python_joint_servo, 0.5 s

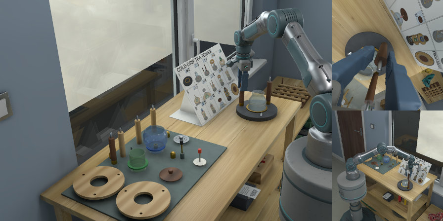R joints 41 56 64 0 60 100, 568 -459 123, 0 0 -100, 63 -78 0, 31. Torso joints 205. Base. Camera -190 1222 946, 52 -72 -46, -82 -57 -4
arm.servo_j([0.707, 0.973, 1.119, 0.001, 1.044, 1.752])
arm.gripper.move(0.031)
torso.move(0.205)
base.move(0.000, 0.000, 0.000)

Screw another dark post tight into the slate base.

arm.servo_j([0.689, 0.954, 1.158, 0.005, 1.021, 0.565])
